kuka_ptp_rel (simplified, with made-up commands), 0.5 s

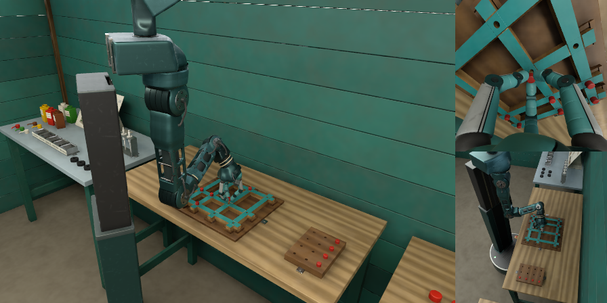R joints -38 -4 121 -39 -101 -120, 345 121 64, 0 0 -100, -81 58 0, 10, tips 0 -13 151, 11 7 152, -11 7 152. Torso joints 775. Base. Camera -144 -969 836, 36 83 -43, 92 -39 2

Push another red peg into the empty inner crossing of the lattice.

PTP_REL {A1 -0.03, A2 -0.73, A3 -2.06, A4 0.28, A5 2.17, A6 1.79}
GRIP(0.0)
